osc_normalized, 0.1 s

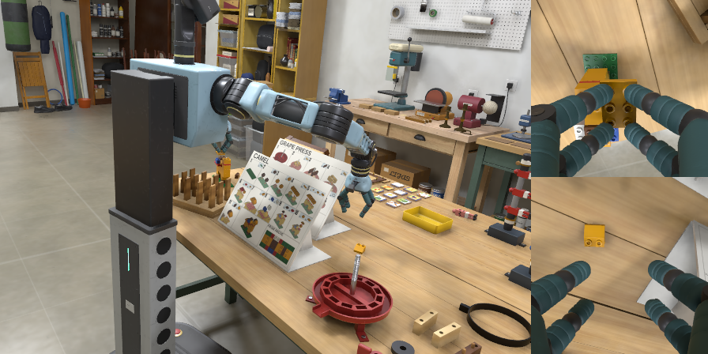R 418 -465 930, 11 3 -99, -20 98 1, 45, tips 19 -30 131, 19 30 131, -19 30 131, -19 -30 131. L 493 256 962, 0 0 -100, -84 53 1, 8, tips 19 11 130, 19 -13 130, -19 -12 129, -19 12 130. Base. Camera -874 -1071 1501, 75 58 -33, 63 -77 7

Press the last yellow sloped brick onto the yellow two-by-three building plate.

[-0.005, -0.036, -0.090, 0.001, -0.008, -0.011, 0.20, 0.000, 0.000, 0.000, 0.000, 0.000, 0.000, 0.000, 0.000, 0.000, 0.000, 0.000, 0.000, 0.002, -0.001, -0.010, -0.001, 0.004, 0.005, 1.00, 0.000, 0.000, 0.000, 0.000, 0.000, 0.000, 0.000, 0.000, 0.000, 0.000, 0.000, 0.000, 0.000, 0.000, 0.000]
